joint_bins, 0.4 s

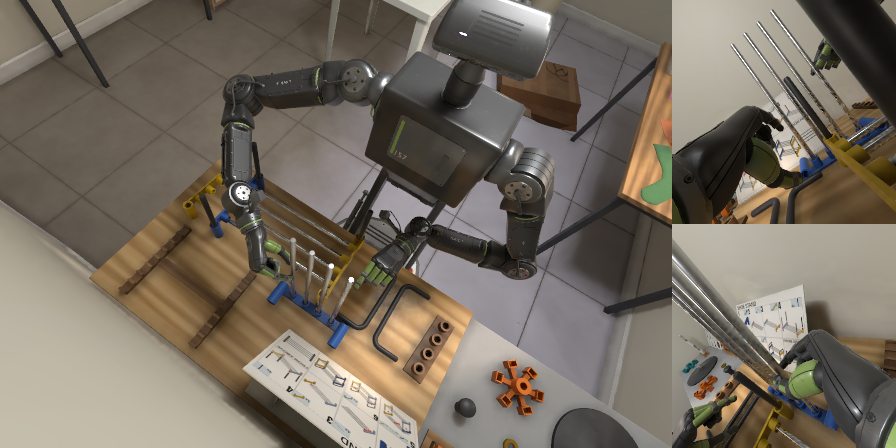R joints 45 61 -63 104 127 -27 7, 455 -117 218, -23 87 -43, 97 25 0, 4, tips 15 34 124, 16 61 125, 7 45 63, -10 43 56, -22 40 53. L joints -1 33 -71 124 -76 -64 86, 339 40 122, 75 -13 -64, -63 11 -77, 50, tips 15 -3 124, 15 -91 125, 7 -44 74, -10 -41 66, -21 -39 59. Torso joints 454. Base. Camera 682 55 1037, -43 -17 -89, -55 83 11

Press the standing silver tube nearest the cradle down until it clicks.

127 131 134 125 133 121 124 18 128 127 128 128 128 128 128 127 133 128 127 132 128 127 131 128 128 128 128 128 128 128 131 128 128 128 128 128 128 128 128 128 128 128 128 128 128 128 128 128 128 128
